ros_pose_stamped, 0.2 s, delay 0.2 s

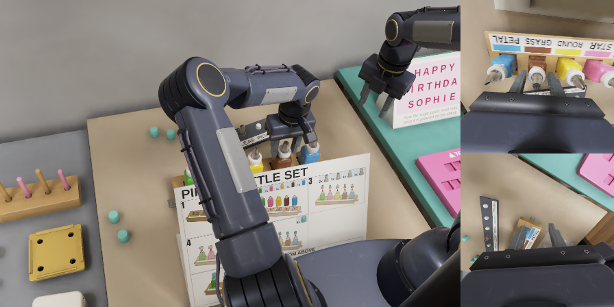R 467 -228 232, 0 0 -100, -86 -51 0, 47. L 476 -17 113, 0 0 -100, 2 100 0, 44. Base. Camera -137 352 951, 59 -21 -78, -28 -96 5
right_pose: {position: {x: 0.4671, y: -0.2279, z: 0.2321}, orientation: {x: -0.870, y: 0.494, z: 0.001, w: 0.001}}
right_gripper: {position: 0.0469}
left_pose: {position: {x: 0.4764, y: -0.0170, z: 0.1125}, orientation: {x: -0.010, y: -1.000, z: 0.001, w: 0.001}}
left_gripper: {position: 0.0444}
base: {forward: 0.0000, left: 0.0000, turn_left: 0.000}

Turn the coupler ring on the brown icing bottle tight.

right_pose: {position: {x: 0.4669, y: -0.2279, z: 0.2322}, orientation: {x: -0.870, y: 0.494, z: 0.001, w: 0.001}}
left_pose: {position: {x: 0.4760, y: -0.0168, z: 0.1131}, orientation: {x: 0.427, y: -0.904, z: -0.003, w: 0.001}}
base: {forward: 0.0001, left: 0.0000, turn_left: 0.000}
